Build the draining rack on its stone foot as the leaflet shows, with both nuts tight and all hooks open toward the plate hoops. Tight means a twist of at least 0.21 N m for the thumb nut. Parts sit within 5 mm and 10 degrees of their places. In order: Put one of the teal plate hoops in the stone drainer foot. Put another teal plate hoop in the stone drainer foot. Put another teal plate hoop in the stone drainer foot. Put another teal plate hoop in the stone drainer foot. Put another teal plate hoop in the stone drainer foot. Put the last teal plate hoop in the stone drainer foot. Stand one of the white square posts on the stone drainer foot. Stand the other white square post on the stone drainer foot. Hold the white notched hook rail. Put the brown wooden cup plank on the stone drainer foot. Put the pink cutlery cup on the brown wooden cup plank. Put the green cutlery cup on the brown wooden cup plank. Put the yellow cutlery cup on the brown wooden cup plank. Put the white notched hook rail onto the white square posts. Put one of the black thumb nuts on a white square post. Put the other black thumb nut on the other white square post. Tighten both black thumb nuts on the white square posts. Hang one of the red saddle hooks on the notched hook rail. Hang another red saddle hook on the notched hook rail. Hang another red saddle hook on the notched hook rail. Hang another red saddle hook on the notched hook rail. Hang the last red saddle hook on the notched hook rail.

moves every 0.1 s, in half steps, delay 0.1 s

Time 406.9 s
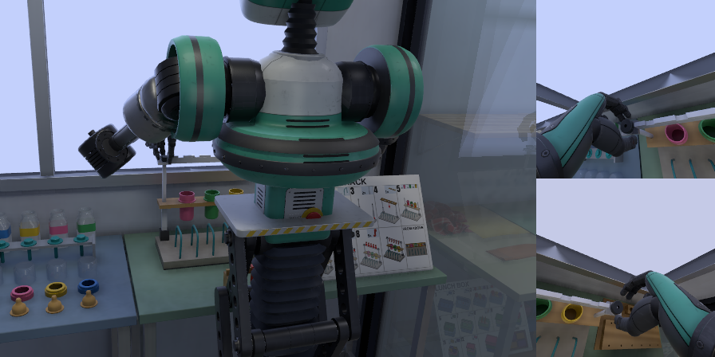C518 R501598646500600501498499600038t514520624i524573626m507573625r491540566l479539560e576570584 L428605621499600501564501423030t515476624i523430625m506431625r490460565l479461559e417576522

Lt500495500i500505500m500505500
Lt499500500i500503500m500501500
Lt501484496i499505498m500505497r500500499l500500499
L500500500t502472490i498512495m499512494r500500497l500500497
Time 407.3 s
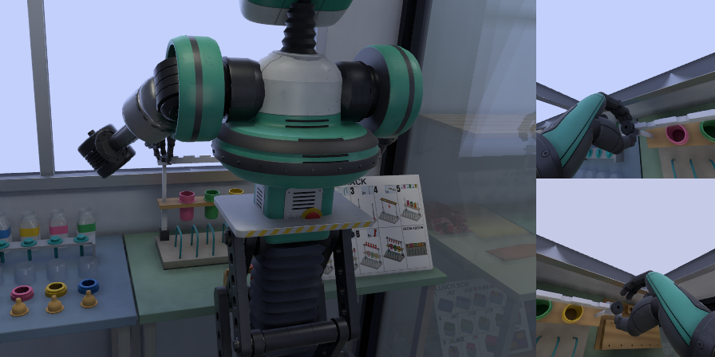C518 R500597646500600501498499600038t514520624i524573626m507573625r491540566l479539560e576570584 L428605621499600501564501423022t515473625i523437625m506434625r490460566l479461560e417575522

Lt504466486i498516494m499516493l501500497
Lt503468487i498515495r500500497
Lt504468486i498515494m500519491r500500497l501499497
Lt504469487i498515495m500519492
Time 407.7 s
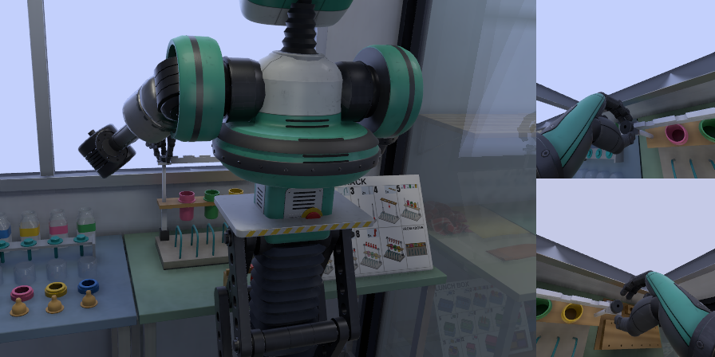C518 R500598646500600501498499600038t514520624i524573626m507573625r491540566l479539560e576570584 L428605621499600501564501423019t515470624i524438625m507434625r490460562l479461556e417575522

L498498499498516499500t503470488i498514495m499518492r500500497l500500498
L500498500498540499500t503472489i497513496m498517493r500499497l500500498
L500498500500558500500t502474490i497512496m498515494l500500498e468486473
L501498498502564499500t502476491i497511496m499513494r500499498l500499498
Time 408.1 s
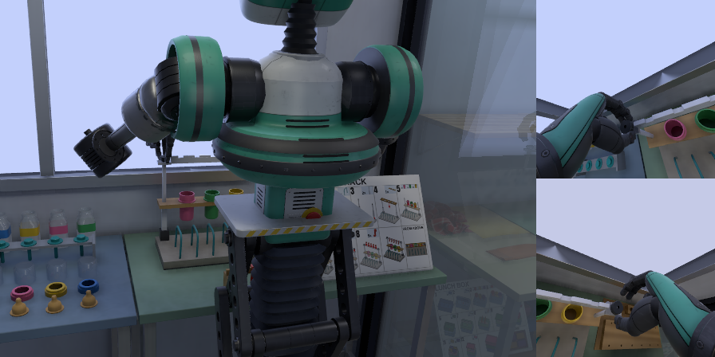C518 R500598646500600501498499600038t514520624i524573626m507573625r491540566l479539560e576570584 L428605621499600500543500410019t517470624i524438625m506436625r490459558l479460553e413574519

L501498498502564499500t501477492i498511496m499512495r500499498
L500498500500564500500t500478492i498510496l500499499
L500498500500548500500t500479493i499510497m500511496r499499499l500499499
Lt499479493r499499499
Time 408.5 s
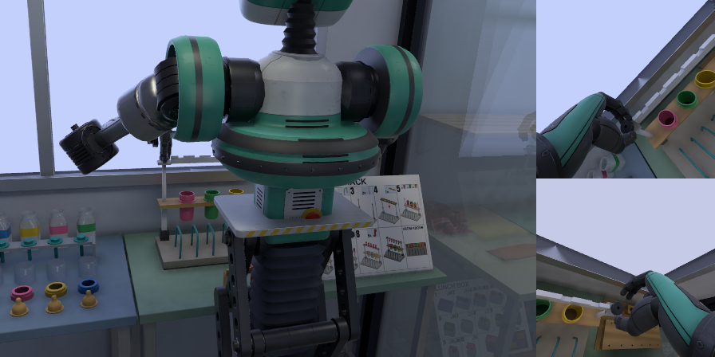C518 R500597646500600501498499600038t514520624i524573626m507573625r491540566l479539560e576570584 L428605621499600500503500400019t519471624i523436625m506436625r490458556l478459551e409571516

L502498501501506498500t497477492i499513496l500499499
hold
Lt497478493r500499500
L502498499t498489497i499506498m500505498
L502498499500500500500t501500500i500499500m500499500r500501500
L502498499500498500500t500501500r500501500
